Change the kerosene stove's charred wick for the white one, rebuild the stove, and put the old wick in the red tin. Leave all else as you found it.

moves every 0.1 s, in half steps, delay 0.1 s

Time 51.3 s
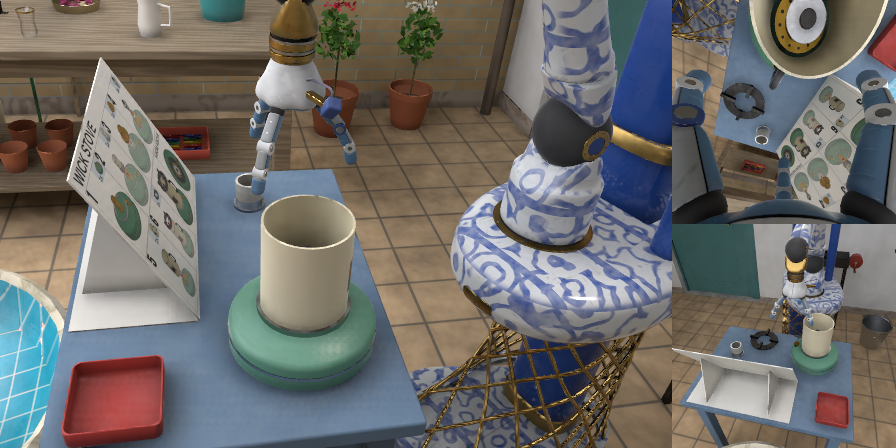C534 R491607450500600501401500488142t500411643i577544643m423544643e567516457

R537504398
R530514420
R520518449
R510514473
hold
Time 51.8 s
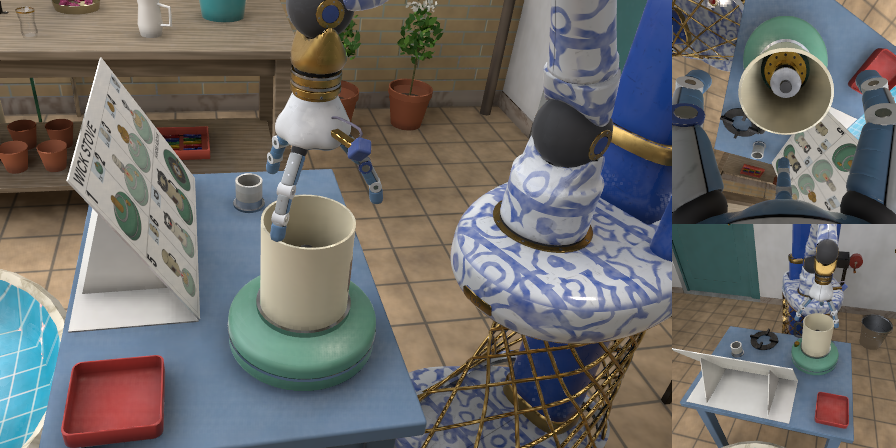C534 R498610429500600501401500488142t500411643i577544643m423544643e570516453

hold
hold
R500514500t500508504i494496503m506497503
R500532500t500513504i489493503m511494503
R500544500t500513503i489493503m511494503
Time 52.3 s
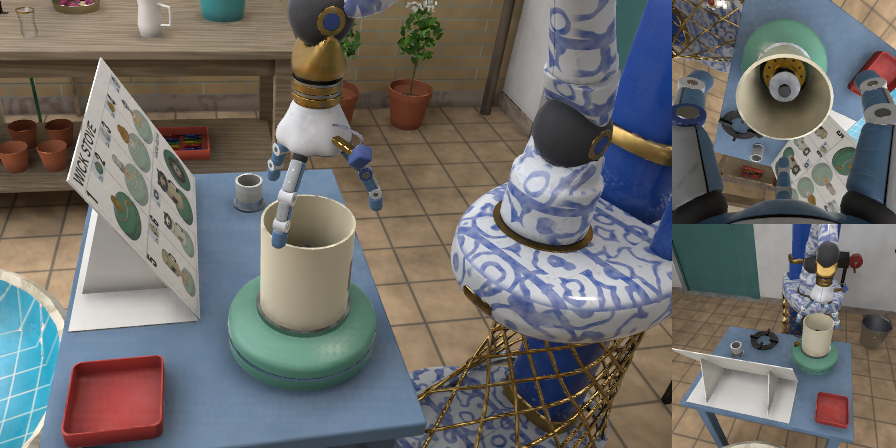C534 R498612428500600500401500488142t500415644i574543644m425543644e570516453

R500544500t500507501i492495501m508495501
R501534502i492495500m509495500
R501522502i489494500m511494500
Rt500503500i489494500m511494500
R500502500t500508500i500500501m501500500
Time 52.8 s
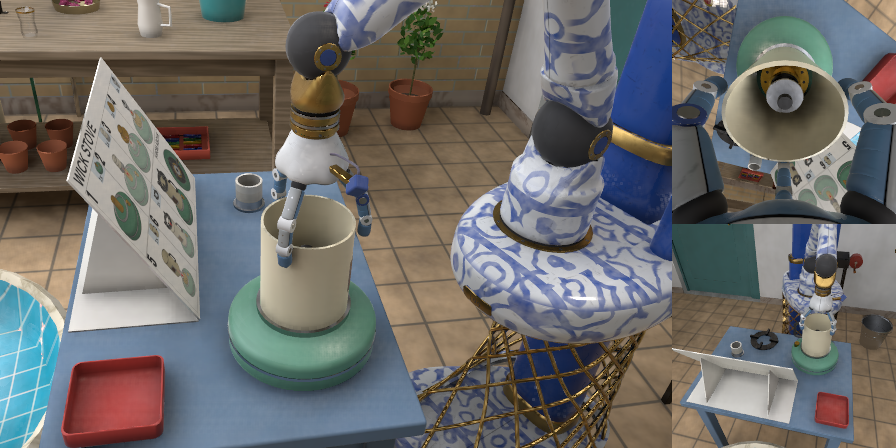C534 R498621428500600500401500488126t500425647i561534646m441534646e566517451

Rt500511500
Rt500510500
Rt500502501i488494502m511493502
Rt500511502i472484500m527484500
Rt500523502i459477497m540476497
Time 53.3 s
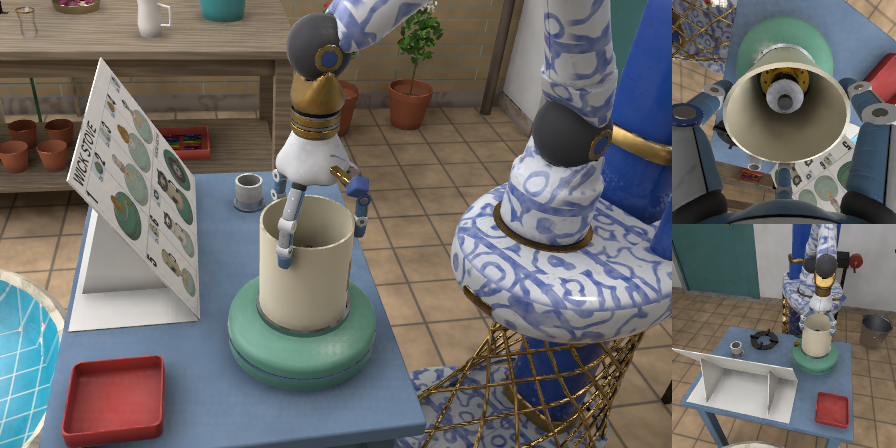C534 R498621428500600500401500488122t500432647i561534647m441534646e566518451

Rt500528501i457478495m543477495
Ri458479496m542479495
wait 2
R500486500m542480495
R500468500
R500438500
R500414500
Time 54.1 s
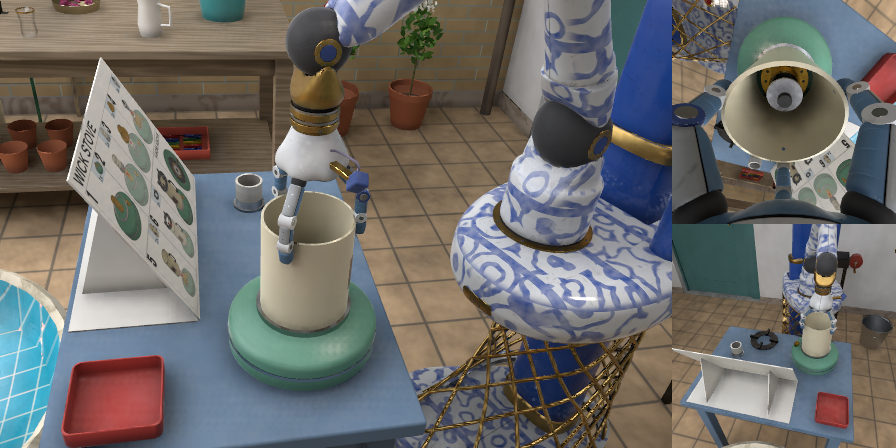C534 R498618428500600500401500488119t500432647i560533647m442532646e567517451

R500398500
R501394502
R496408508
R488428519
R469458545
